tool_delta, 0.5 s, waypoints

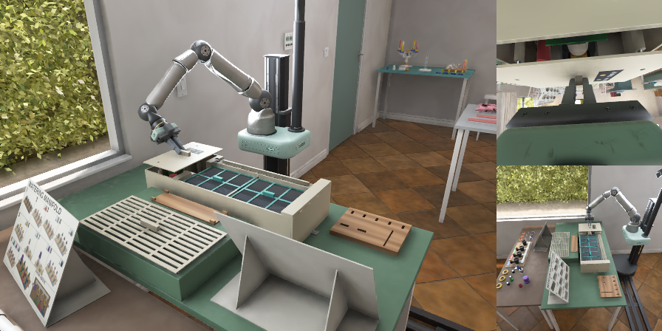R -289 521 1376, 64 61 -46, 58 0 81, 13. Base. Camera 688, -1 40 92, 100 2 0

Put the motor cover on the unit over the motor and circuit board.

R519502514499500499487 B500500500
